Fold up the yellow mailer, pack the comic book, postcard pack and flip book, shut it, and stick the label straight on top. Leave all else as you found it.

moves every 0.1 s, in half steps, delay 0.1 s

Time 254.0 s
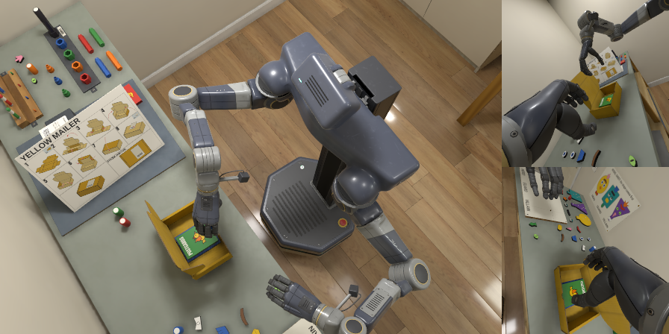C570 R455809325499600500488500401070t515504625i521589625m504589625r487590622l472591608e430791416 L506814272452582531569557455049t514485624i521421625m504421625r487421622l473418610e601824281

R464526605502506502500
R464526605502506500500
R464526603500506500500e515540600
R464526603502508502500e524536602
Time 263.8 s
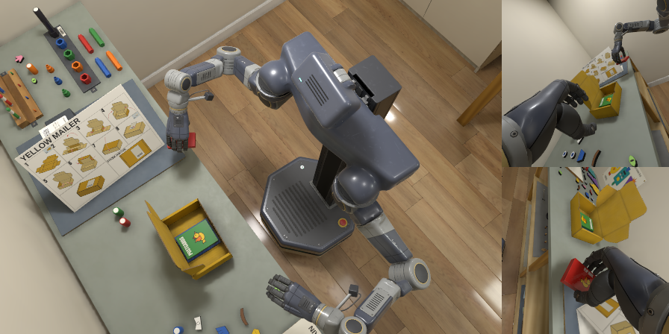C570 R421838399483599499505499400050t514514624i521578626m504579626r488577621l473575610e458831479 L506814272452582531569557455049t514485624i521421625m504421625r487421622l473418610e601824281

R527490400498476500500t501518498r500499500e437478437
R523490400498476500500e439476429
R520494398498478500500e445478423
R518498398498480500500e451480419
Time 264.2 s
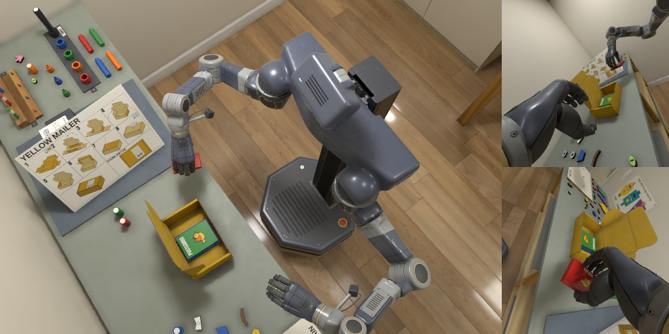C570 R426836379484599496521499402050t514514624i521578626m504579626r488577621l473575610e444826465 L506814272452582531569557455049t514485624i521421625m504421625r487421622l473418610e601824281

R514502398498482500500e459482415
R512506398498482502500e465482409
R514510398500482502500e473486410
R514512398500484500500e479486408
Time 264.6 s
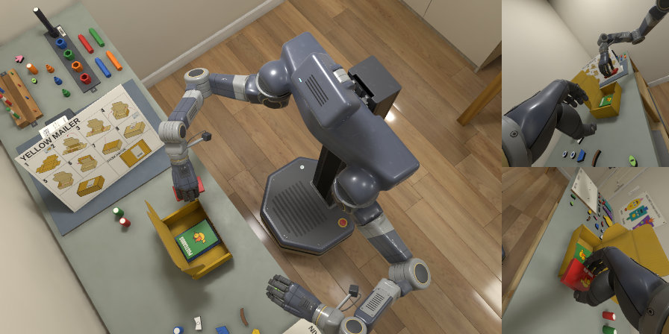C570 R430836353485599493537499407050t515514624i521578626m504579626r488577621l473575610e434821447 L506814272452582531569557455049t514485624i521421625m504421625r487421622l473418610e601824281

R512516398498486500500e487488410
R513522402498486500500
R511524412498488502500t502518497
R509524424498492502500
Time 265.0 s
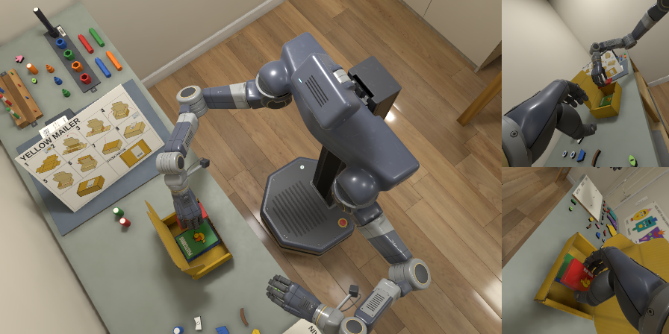C570 R432840330486599492548499412050t515514624i521578626m504579626r488577621l473575610e431819427 L506814272452582531569557455049t514485624i521421625m504421625r487421622l473418610e601824281

R507518446498494500500
R506510468498496500500
R502504488
hold
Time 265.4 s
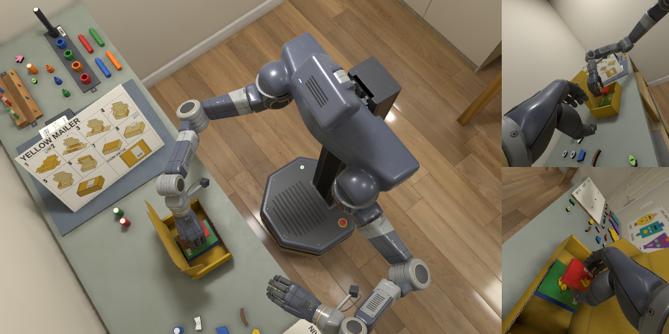C570 R434845317486599491552499415050t516514624i521578626m504579626r488577621l473575610e432819415 L506814272452582531569557455049t514485624i521421625m504421625r487421622l473418610e601824281

hold
hold
hold
hold
R500498504
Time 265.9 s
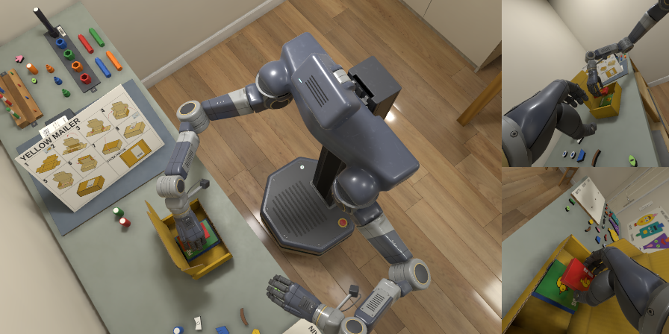C570 R434845316486599490552499415050t516514624i521578626m504579626r488577621l473575610e432819414 L506814272452582531569557455049t514485624i521421625m504421625r487421622l473418610e601824281

R500498506
hold
R500498504
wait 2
R502508504
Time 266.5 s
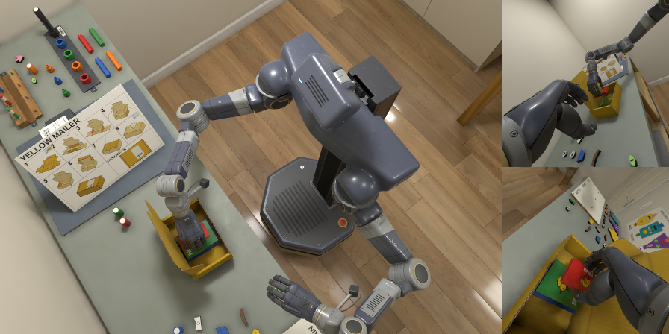C570 R434845317486599490552499415050t516514624i521578626m504579626r488577621l473575610e432819415 L506814272452582531569557455049t514485624i521421625m504421625r487421622l473418610e601824281

R502520506
R500536508e504518508
R500546506e504518510
R500544506
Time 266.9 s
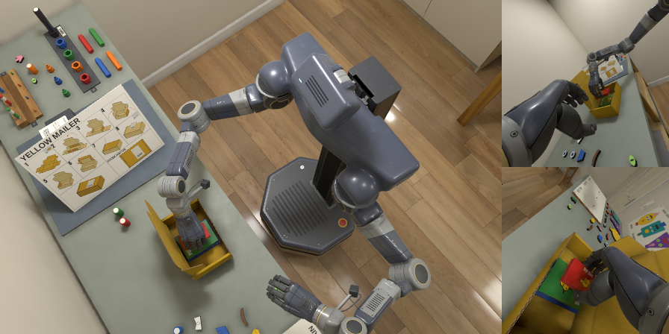C570 R434849317486599490552499415050t516514624i521578626m504579626r488577621l473575610e433821416 L506814272452582531569557455049t514485624i521421625m504421625r487421622l473418610e601824281

R500534504
R500522502
R500518502
R498514502
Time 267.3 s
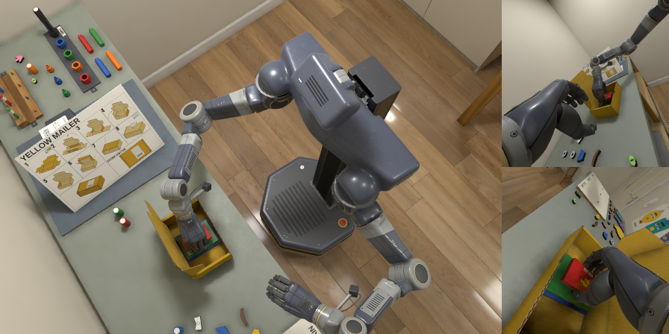C570 R433857317486599490552499415050t516514624i521578626m504579626r488577621l473575610e434825417 L506814272452582531569557455049t514485624i521421625m504421625r487421622l473418610e601824281

R498510502t500513499i499492499m500495499
R500506502t500505500i500497500m500498500
R500502502t500499500i500501500m500501500r500501500l500501500
Rt500498500i500502500m500503500r500503500l500503500
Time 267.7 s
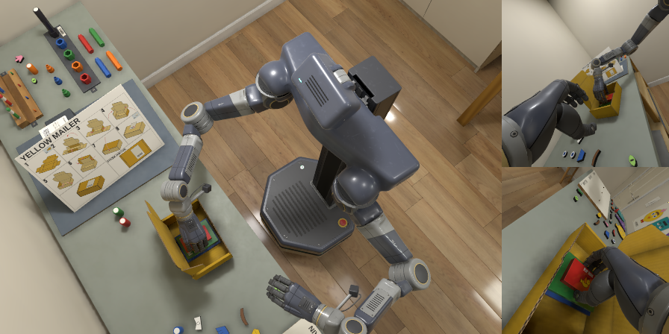C570 R433860317486599490553499415051t515513625i521578626m504579626r488577621l473575610e434827417 L506814272452582531569557455049t514485624i521421625m504421625r487421622l473418610e601824281

Rt500497500i500504500m500504500r500504500l500504500
Rt500496500i500504500m500505500r500505500l500505500
Rt500492500i500510500m500509500r500511500l500514499
hold
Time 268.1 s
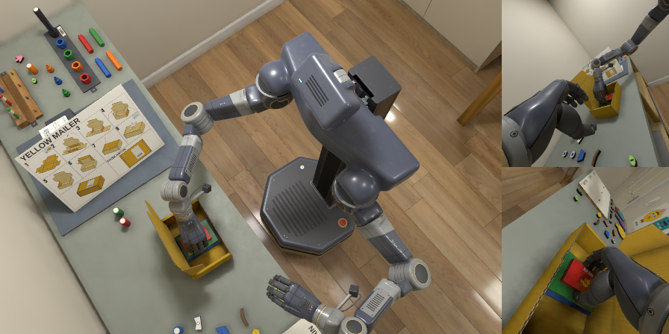C570 R433860317486599490552499415058t515510625i521582626m504583626r488580621l473579610e434827417 L506814272452582531569557455049t514485624i521421625m504421625r487421622l473418610e601824281

Rt500496500i500505500
Rl500502499
hold
hold
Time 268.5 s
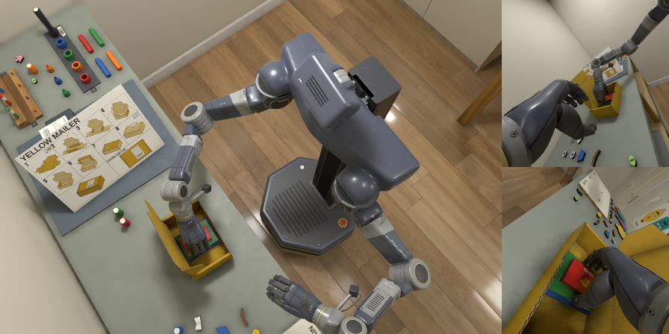C570 R433860317486599490552499415071t515504625i521590626m504590626r488590621l472591609e434827417 L506814272452582531569557455049t514485624i521421625m504421625r487421622l473418610e601824281

R500486502 L492502504500498502500l500501500
R502470502 L482506506500494502500t501499500
R502450502 L476508506500492502500i500501500m500501500
R500434504t500501500i500499500m500499500r500499500l499503499 L472510506500492504500i500500501m499500500r500502500l500502500
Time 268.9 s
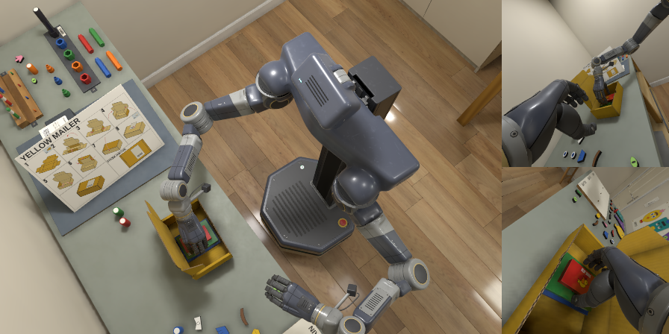C570 R433857317486599490552499415071t515504625i521590626m504590626r488590621l473588609e434825417 L504815273450581530569558457049t515485624i521421625m504421625r487421622l473419610e600825282

R498436504498506498500t500504500i500501500e490468498 L460514509502488506500t500495500i499502501m500501500
R498450502494514496500t500503500i500500499m500497500r500496500l499500500e492478508 L448520511502484506500t500497500i500503500m500503500r500503500
R496472502490522494500t500504500i500498500m500495500 L440524511502482508500t500497500i500502500m500501500l500502500
R496486502486526492500t499504500i500494500r500495500l500498500 L436524513502482508500t500492499i500505499m500503500r500502500l500503500e484524502
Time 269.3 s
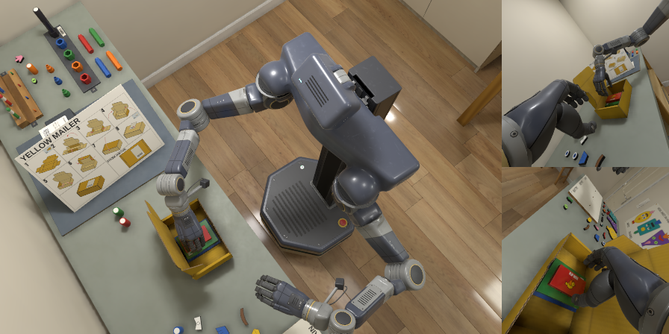C570 R433845317487599489548496412068t516506625i521590626m504589626r488589621l473588610e432819417 L495818273445579526571561464044t515482624i521423626m504422625r487423622l473420610e598829282

R496496502484530490500t499504500i500495500m500495500r500495500l500500499 L434524513502480508500t500499500i500501500m500500501e484522502
R496498502486532492500t500504500i500493500m500495500r500495500l500496499 L434526513502480508500t500495500i500503500m500502500r500503500l500503500e480524502
R496498504486530492500t500504500i500497500m500495500r500495500l499497498 L434526511502480510500t500502501m500503500e476524500
R496498502484530492500t500507500i500492500m500495500r500495500l499506498 L434526511502480510500t500497500m500502499r500503500l500503500
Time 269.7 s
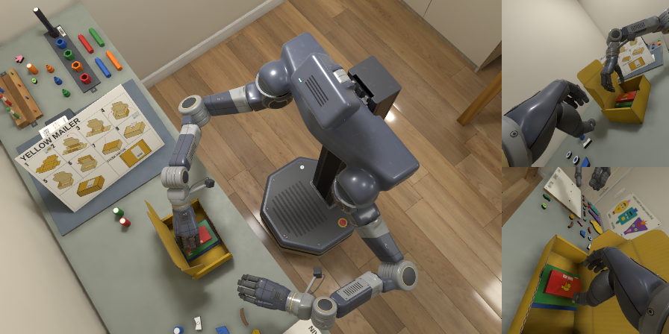C570 R432843317489598481527485405058t515510625i521584626m504583626r488583621l473583611e432823423 L480824276437575520571566475038t515478624i521425625m504424626r487425622l473423610e595835283

R496498502484530492500t500504500i500496500m500495500r500495500l499510499 L434526513502480508500t500501500i500502500m500503500
R496496502486530492500t500507500i500492500m500494500r500495500 L434524511502480508500t500497500m500501500r500502500l500502500
R498498502486530490500t500504500i500494500m500494500r500495500 L438522511502480508500t500492499i500504500m500502500e472506490
R498498502486530490500t500508500i500494500m500494500r500492500 L444522511502482508500t500499500i500501500m500501500r500502500l500502500e474498486
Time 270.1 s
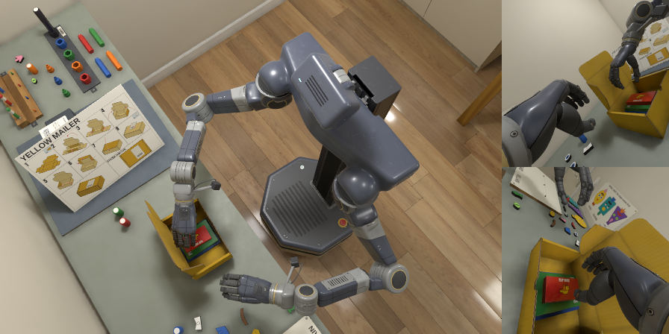C570 R431843316490596472504473404046t515516625i521577626m504577626r488577621l472590609e434829428 L465830277431571511570570487035t515477624i521428625m504427625r487428622l473426610e589839282

R498498502486530492500t500509500i500494500m500494500r500496500 L456518509500486506500t500495499i500503500m500502500
R498496502486530492500i500494500m500494500r500496500 L468512506500490504500t500503500i500501500m500503500
R498496502488526494500t500504500i500494500m500494500r500496500 L476508504500492504500t500498500m500501500
R498498502490520496500t500504500i500495500m500495500e510516502 L480508504500494504500t500495499i500503499m500501499
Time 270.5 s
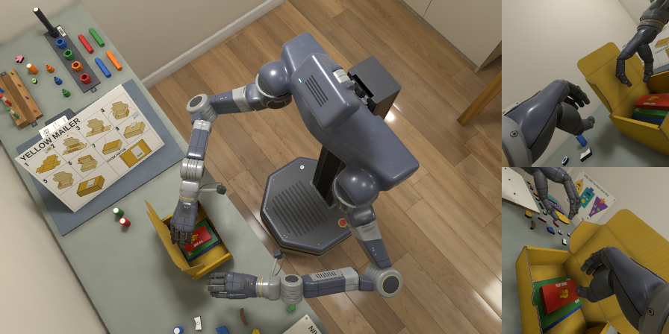C570 R430842316489593465480463409029t515525625i521569626m504569626r488570621l472590609e437835430 L455834279427568505568573496027t515473624i521431625m504429625r487430622l473428610e584838279

R500498502494510498500t500504499i500496499m500498499r500496500l501499500 L490504504500496502500t500502501i500500501m500501500
Rt500503500i500499500m500499500l501496500 Li500499501
R500498502500500500500t500501500l500481501 Li500498501
Rl500481501
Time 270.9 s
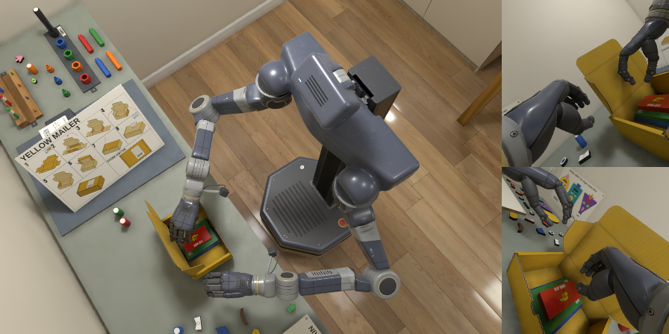C570 R429842316488591461471459413020t515529624i521564625m504565625r488566621l473589609e439838430 L452835279426567503567574498027t515473624i521431626m504431625r487430622l473428610e583837279

R502502502 L498498504
R502512502l500492499 L490504510
R500526502 L484510518
R500544504 L482510520e484492488
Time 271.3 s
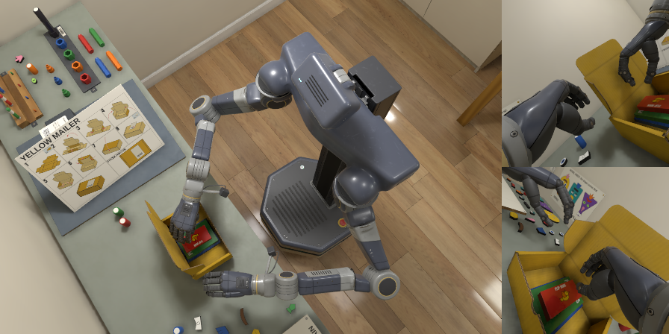C570 R429843316488591461471459413020t515529625i521565626m504565626r488565621l473570610e439838430 L451835280426567503567575498029t515475625i521430626m504431625r487430622l473428610e582837278

R500554504 L486508520e486490490
R500544502 L492504514e490496494
R502530502
R502524502
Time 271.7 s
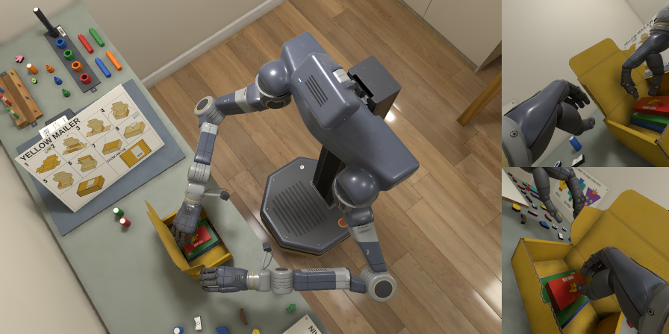C570 R429853316488591461471459413020t515529625i521565626m504565626r488565621l472567609e443844432 L448837283426567502567574498029t515475625i521430626m504431625r487430622l473428610e580836277

R502518502 L500498506
R502516502 L494504520500496502500
R500516500t500496501 L486510532500490504500
Rt499493502 L481510540500484508500e457622591
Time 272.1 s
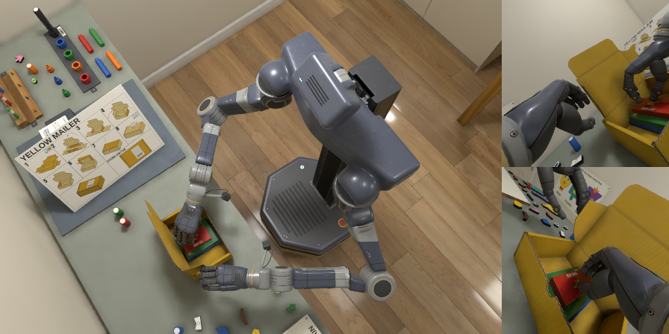C570 R429856316487591461471459413015t515535623i521565626m504565626r488565621l472567609e445846433 L447837285425566502566575498029t515475625i521430626m504431625r487430622l473428610e579839278

Rt499491502 L477510544498478512500e450622617
Rt499489503 L469508542496476514500i500500499e438602623
Rt499487503 L452506533498480512500e428574607
Rt498486503 L442510521498484508500e427542573
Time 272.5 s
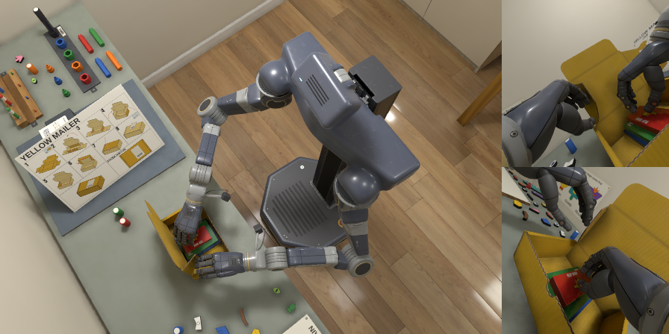C570 R429856316487591461471459413013t516536623i521565626m504565626r488565621l472567609e445846433 L442839293420560490559580507029t515475625i521431626m504431625r487430622l473428610e568864301

Rt498484503 L436514507498490502500e434514531
Rt498483503 L442512495498494500500e446500503
Rt498482503 L458508489i500499501e464494491
Rt498481503 L474504490m500498501e480494488
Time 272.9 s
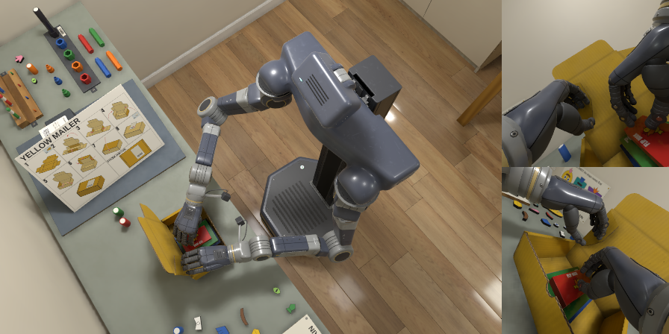C570 R429856316487591460471459414014t516535623i521565626m504565626r488565621l472567609e445846433 L429841295420558483556582512029t515475625i521431625m504432625r487430622l473428610e554869310

Rt498480503
Rt498479503 L498500500
Rt498479503 L508500506
Rt498478503 L520498512500502500500m500497501r501498501
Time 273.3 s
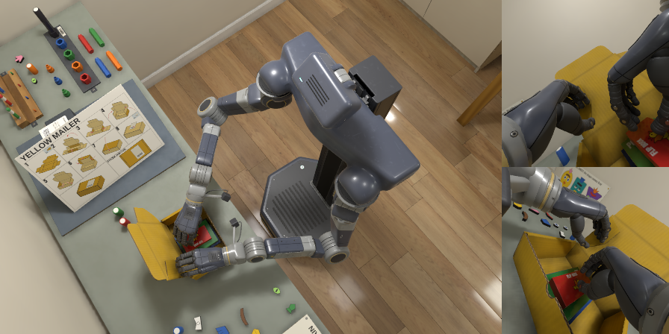C570 R429856316487591460472458414015t515534623i521565626m504565626r488565621l472567609e445846433 L426842294420557483556582512029t515475625i521430626m504432625r487432621l473428610e552868309

Rt498477503 L538494517r501498501
Rt497476503 L552488519500504500500
Rt497475503 L560484517500506500500
R502506504 L560482509500508498500m500501500r499500499
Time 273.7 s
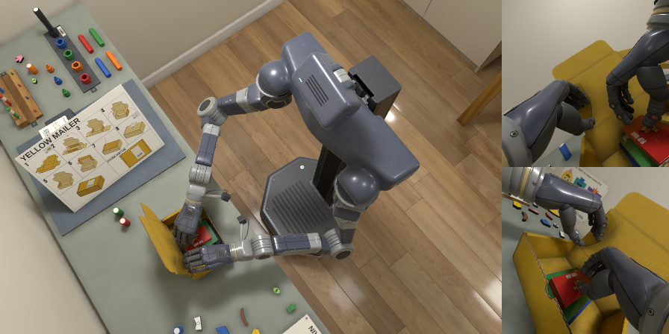C570 R429856316487591460472458414016t516533623i521565626m504565626r488565621l472567609e445846433 L434841297419557484556582511030t515475625i521431625m504429626r488430622l473428610e558870313

R504494506t497474502 L556480497500510496500
R506472508t498475501l500501500 L552480487500510492500e551470445
R510444512 L550480485502512490500e551460433
R508426520498498500500t501500500i500501500m500501500r500501500 L544482489502512488500e543460439
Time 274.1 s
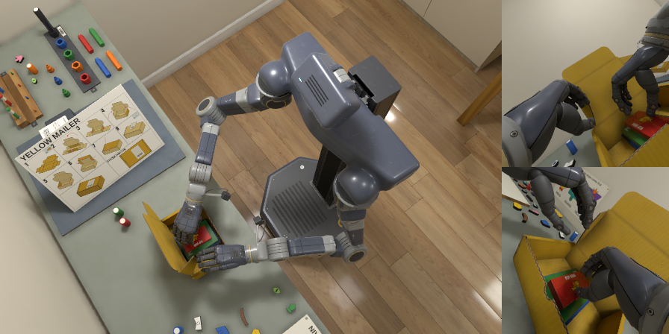C570 R430853316488591461471460413035t513514626i521565626m504565626r488565621l472567609e443844432 L445837296420559489559581508030t515475625i521431626m504430626r487430621l473428610e568867308

R499432534496496500500t502516500l500501500 L534486497500510490500e529466454
R483446554496492502500t502495499i500500499m500501499r500502500l500502500 L518490512500508490500i500501500m500501500r500501500l500501500e511474466
R467454576494488502500t501510499i500501500m500501500 L500494522502506488500e490484472
R457460593490486502500t500509499i500502500m500502500r500502500 L487494536502506486500t500499500m500502500r500502500l500502500
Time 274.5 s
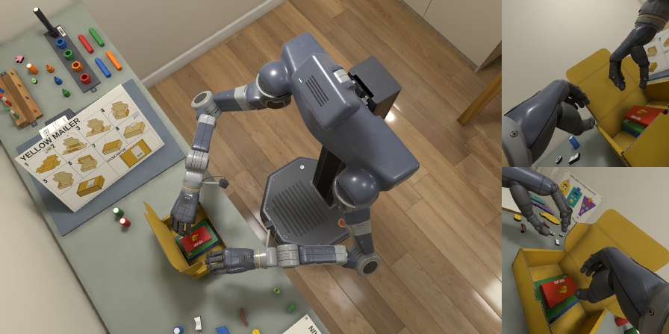C570 R429839323488591459474458413033t515517626i521565626m504566626r488566621l472568609e440839437 L453835295425565495565576504030t515475625i521431626m504431626r487430621l473428610e575860298

R453464599490486502500t500514499 L479498546500508482500i500501500
R451468597490484500500t500507499i500502500m500502500l500502500 L473498552500510480500t500496499i500502499r500502500
R447472591490482500500 L469500550500510478500t500498500i500502500m500501500
R439478581488482502500i500501500m500501500r500501500e519504534 L465504543500508478500t500497500i500502500r500502500l500502500
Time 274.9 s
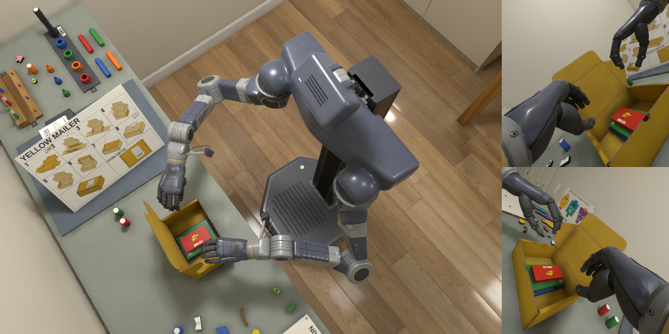C570 R419831344492587452484451414027t515525625i521567626m504568626r488568621l472570609e445839454 L448834305434575500575566500027t515474624i521432625m504432626r487432621l473430610e566857291

R431488565488478500500t500499500i500501500 L462510533500508480500t500494499i500503500m500502499
R421498545486476500500i500501500m500501500r500501500 L458514523500510482500t500499500i500501500m500501500r500502500
R414508525486476500500 L452518517500510480500i500501500m500502500
R414514503488478500500 L452520511498510480500t500501500m499500500l500501500
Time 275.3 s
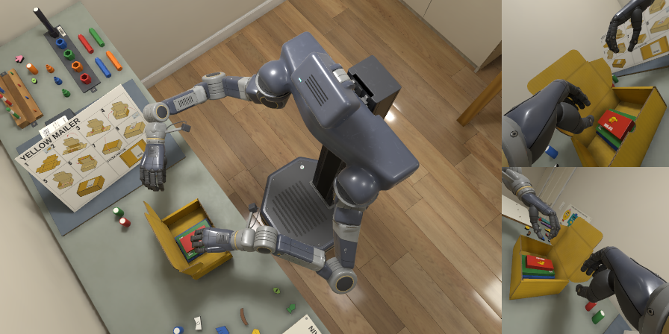C570 R404828358500582443498443418028t515525624i521569626m504569626r488569621l472571609e447840457 L440837312446584503584554494020t515469624i521435625m504434625r487434621l473432610e551849283

R420514481490482500500 L460518507498508484500t500495499i500503499m500501499
R436514471494486500500 L472514504500506490500t499500500i500501500m500501500
R460510475496492502500e471464456 L484508502500504494500t500501500e478478492
R478504484e484476476 L492502500500502496500t500503501
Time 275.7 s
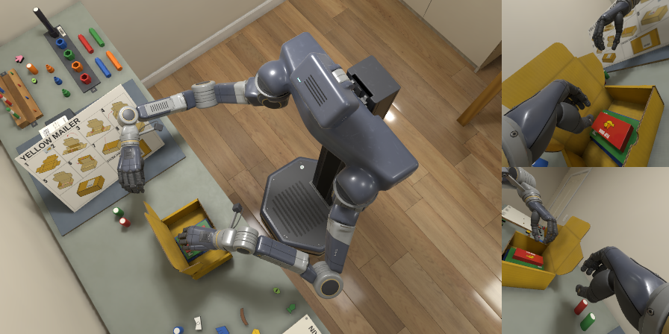C570 R387831355509577437509436423029t515525624i521569626m504569625r488569621l472571609e439834444 L431841314458591505590542488017t515468624i521437625m504435625r487435621l473432610e540841279

L498500500i500499500
hold
hold
hold
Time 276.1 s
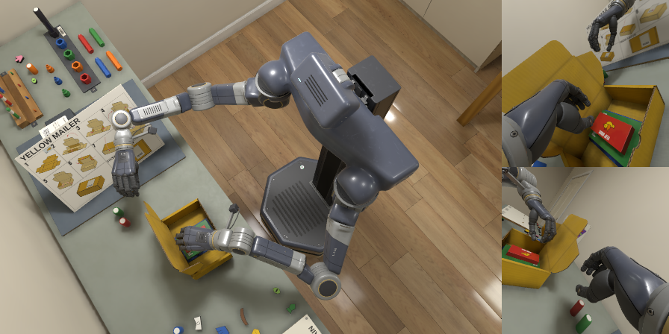C570 R384831353509576436510436424029t515525624i521569626m504569625r488569621l472571609e437831442 L430842314460591506591541487020t515471625i521436625m504435625r487435621l473432610e539839279

hold
hold
R504500498 L504500500
hold
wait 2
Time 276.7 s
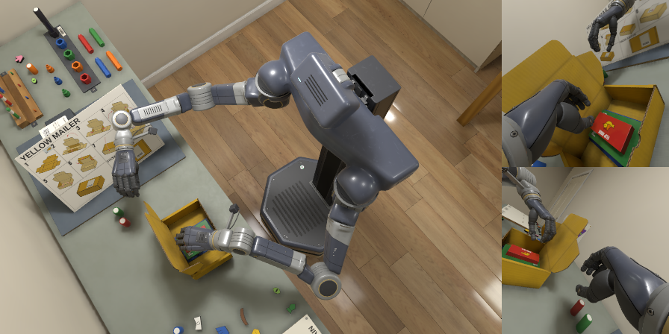C570 R384832353509577436510436424029t515525624i521569626m504569626r488569621l472571609e437831442 L430842314460591506590541488021t515471625i521435625m504435625r487435621l473432610e539839279

R504500496500498500500 L504512500
R508502490500496500500 L504526500
R510506482500494500500 L504542498
R514508476500494500500 L502552498
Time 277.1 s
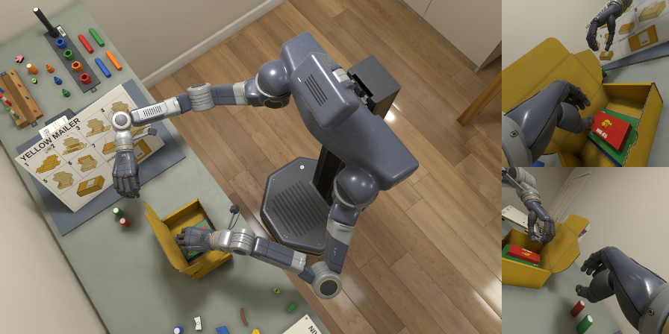C570 R384832352510577436511436424029t515525624i521569626m504569626r488569621l472571609e436831441 L430845314460591506590541488021t515471625i521435625m504435625r487435621l473432610e540841280

R518512470500494500500 L502546500
R519514466500494500500 L504532500
R518512470 L504524502
R518510476 L502518500
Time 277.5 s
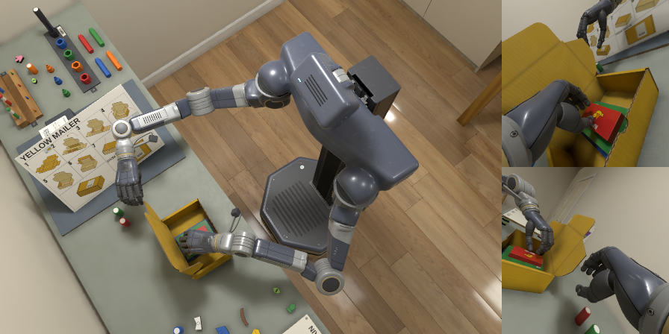C570 R387835346513577437515436425029t515525624i521569626m504569626r488569621l472571609e436832436 L430855314460591506590541487021t515471625i521435625m504435625r487435621l473432610e543847283

R520508488500502500500 L502516500
R526508500498508500500 L500516500t500504501
R538506517496518500500e535548551 Lt499507501
R552504527496526500500 Lt499510502
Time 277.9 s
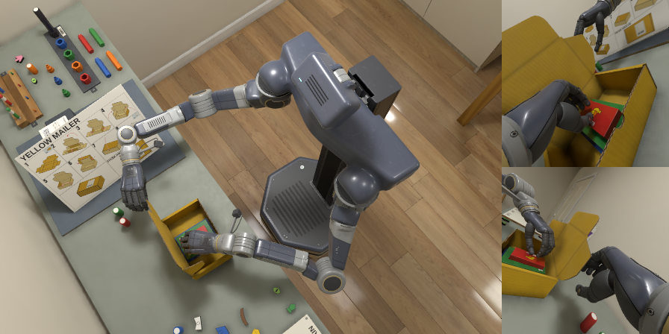C570 R391837343511576436513435425029t515525624i521569626m504569626r488569621l472571609e438836437 L431856314459591506590541488014t516464623i521435625m504435625r487435621l473432610e544848284

R554502523494532500500 Lt499512503
R548500513492536500500 Lt499513503
R544500503492536500500 Lt499514503
R542500497492536502500i500501500 Lt499516503
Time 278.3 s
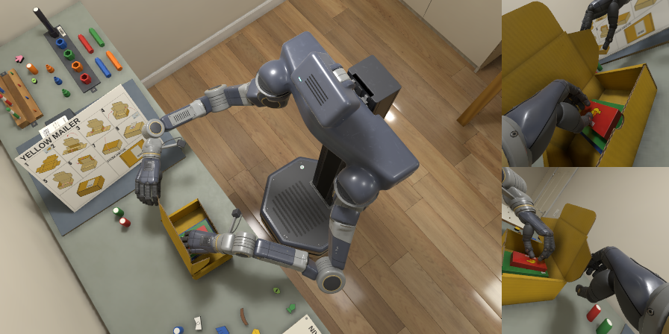C570 R401838347496574432495432427029t515525624i521569626m504569626r488569621l472571609e452849449 L430856314459591506590541488014t515464622i521435625m504435625r487435621l473432610e544848284

R544502489492536502500 Lt499517503
R546502481490536502500 Lt499518504
R546502471490534506500i501502500 Lt499519504
R541504459488534508500 Lt499519504
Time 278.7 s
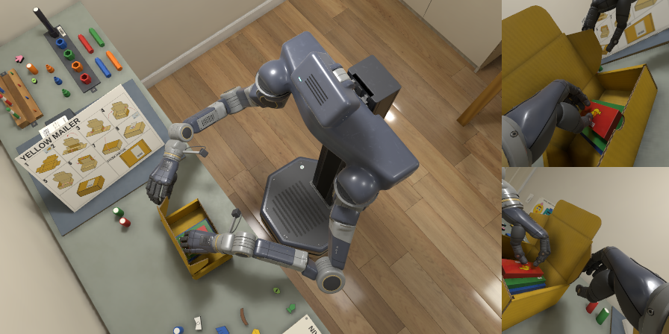C570 R408838346476569431476427436029t515525624i520568625m504569626r488569621l472571609e466860451 L430856314459591506590542488015t515465623i521435625m504435625r487435621l473432610e544848284

R537506447488530508500 Lt500520503
R533510440488526508500 Lt500521503
R517514434490522506500i501502500 Lt500522503
R499516432494516504500 Lt500523502
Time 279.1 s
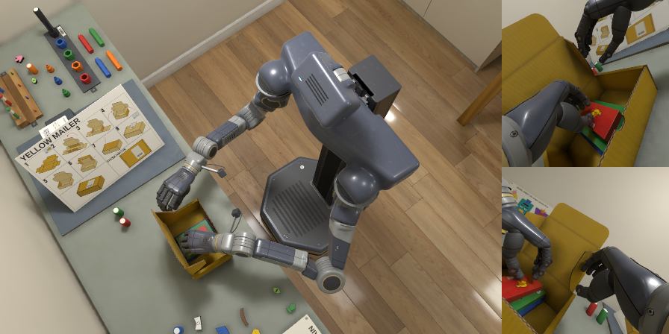C570 R415838336456560433467420450029t515525624i521569625m504569626r488569621l472571609e481870438 L430856314459591506590542488015t515466624i521435625m504435625r487435621l473432610e544848284

R481516434498508504500 Lt499524502
R469516444502504502500i501502501 Lt499525502
R473512464 Lt499526503
R484508482i500499500
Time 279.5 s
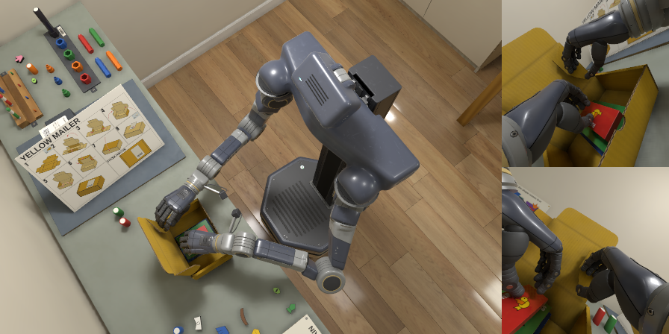C570 R411841323450557435465418455029t515525624i522570625m504568625r488569621l472571609e479870428 L430856314458591506590542488016t515467623i521435625m504435625r487435621l473432610e544848284

R492504492500500500500m500502501r500502501 Lt499527502
R498504496r499502501 Lt499526502
R508502504i499499500m500503501r499503501
R518498514m500504501
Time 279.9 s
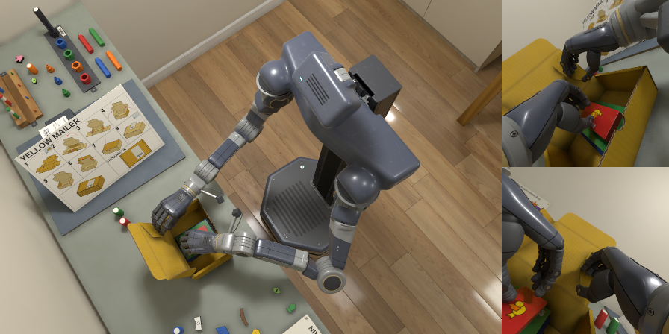C570 R409842321449557435465418455029t515525624i522570625m504567625r488568621l472571609e477870427 L430855314458591506590542488020t515471624i521435625m504435625r487435621l473432610e544847284

R530494528500498500500r500503501
R539490539500496500500
R537484547502494498500r501500500 L502518500
R531480556504492498500i500501500m500499500e521504534 L504512502t499513502
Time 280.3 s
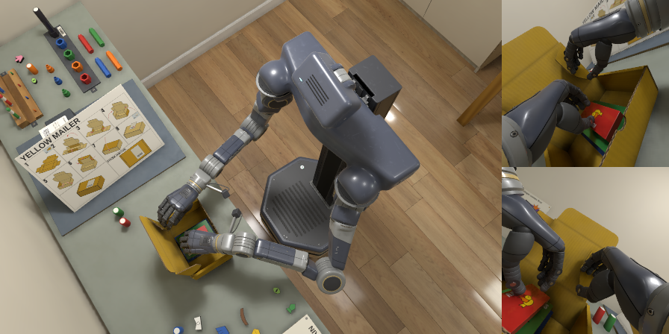C570 R415841326450557435465418455030t515525624i521568625m504571625r487571622l472571609e484872430 L430855314459591506590542488021t516471624i521435625m504435625r487435621l473432610e544847283

R521474568508488496500r500499499 L508496504t500499500i500502500m500501500
R511468576512484492500 L512476508t500496499i500504499m500502499e498486488
R511458568514488490500 L520450510500502500500t500496499i500502500m500501500
R515450552514498490500m500499500r500499500 L530438506500506502500t500499500i500498500m500498500r500499500l499499500
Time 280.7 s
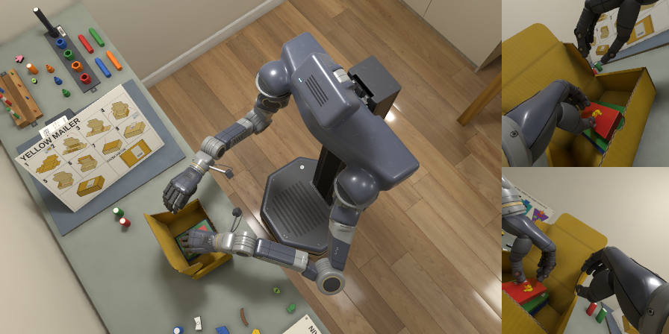C570 R420836340457562434466421448030t515525624i521569625m504570625r488570621l472571609e485872438 L432853315460591506591541488020t515472624i521437625m504436625r487435621l473432610e543846282

R519434538516510490500 L542452491500514504500t500503501i500495501m500496501r500498500l499498500
R518420528520520488500t500501500 L552476475502522506500t500505500i500494500m500495500r500497500l500497500
R512414514520524486500i500499500 L563494459504530506500t500504500i500496500m500497500
R508418500518524484500i500501500r500499500l500499500 L571502449504536506500t500504500i500497500m500497500r500497500l500497500
